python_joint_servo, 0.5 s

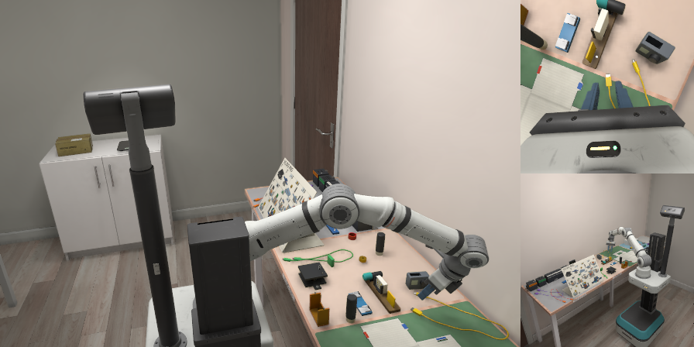R joints 110 56 59 18 85 -142, -91 -617 93, 40 21 -89, 46 -89 0, 30. Torso joints 453. Base. Camera -907 49 900, 90 -18 -39, -21 -98 -3
arm.servo_j([1.918, 0.979, 1.028, 0.310, 1.492, -2.475])
arm.gripper.move(0.030)
torso.move(0.453)
base.move(0.000, 0.000, 0.000)

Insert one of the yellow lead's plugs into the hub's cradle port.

arm.servo_j([1.915, 0.982, 1.039, 0.307, 1.472, -2.486])
